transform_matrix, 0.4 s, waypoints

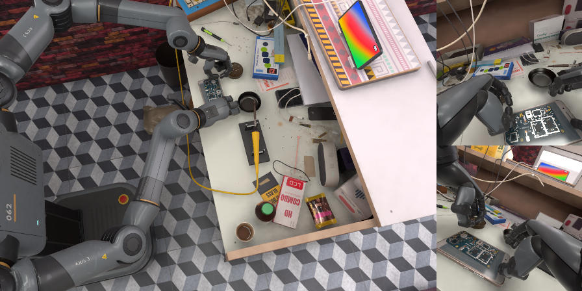R 640 220 34, 28 31 -91, 94 10 33, 44, tips 17 16 124, 26 77 125, 6 77 125, -15 77 121. L 658 335 37, 2 -38 -93, -98 -21 7, 0, tips 17 -36 108, 24 -52 109, 6 -44 75, -13 -40 67. Camera 531 -257 1033, 6 33 -94, 98 -21 -1
right matrix: -0.192 0.940 0.283 0.640 0.944 0.098 0.314 0.220 0.267 0.327 -0.906 0.034; gripper: 0.044; thumb: 0.017 0.016 0.124; index: 0.026 0.077 0.125; middle: 0.006 0.077 0.125; ring: -0.015 0.077 0.121
left matrix: 0.220 -0.975 0.018 0.658 -0.903 -0.211 -0.375 0.335 0.370 0.066 -0.927 0.037; gripper: 0.000; thumb: 0.017 -0.036 0.108; index: 0.024 -0.052 0.109; middle: 0.006 -0.044 0.075; ring: -0.013 -0.040 0.067

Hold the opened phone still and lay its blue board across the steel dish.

right matrix: -0.191 0.940 0.284 0.640 0.945 0.098 0.313 0.220 0.266 0.328 -0.906 0.032; gripper: 0.049; thumb: 0.016 0.011 0.124; index: 0.026 0.078 0.125; ring: -0.016 0.077 0.121
left matrix: 0.212 -0.977 0.015 0.651 -0.904 -0.202 -0.376 0.331 0.370 0.066 -0.927 0.034; gripper: 0.017; thumb: 0.017 -0.021 0.108; index: 0.026 -0.072 0.109; ring: -0.014 -0.040 0.067
